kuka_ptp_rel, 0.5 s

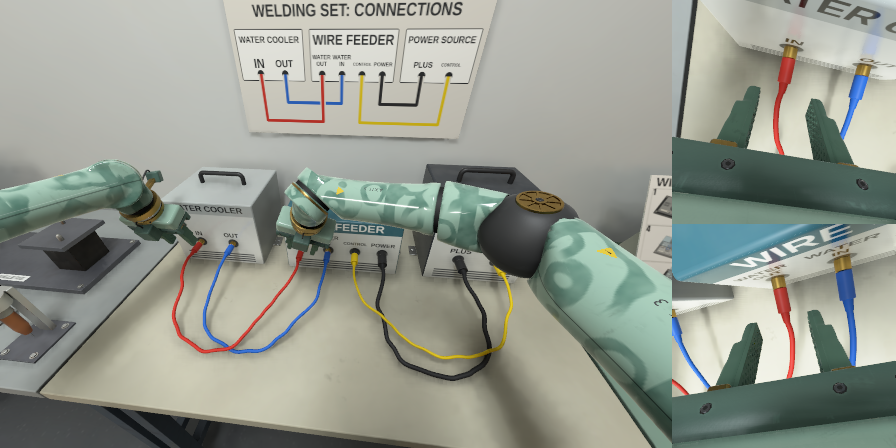R joints 100 -1 -99 64 -125 73 -120, 622 80 131, 41 20 -89, -10 -96 -27, 44. L joints 101 52 -99 76 104 -73 41, 646 375 133, 39 -3 -92, -10 -99 -1, 44. Torso joints 295. Base. Camera 171 0 526, 81 0 -59, 0 -100 0

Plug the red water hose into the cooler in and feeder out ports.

R: PTP_REL {A1 11.32, A2 -5.82, A3 -5.02, A4 1.98, A5 3.57, A6 16.71, A7 -5.17}
R: GRIP(60.0)
L: PTP_REL {A1 6.84, A2 7.98, A3 0.55, A4 12.82, A5 3.26, A6 -8.49, A7 7.17}
L: GRIP(60.4)
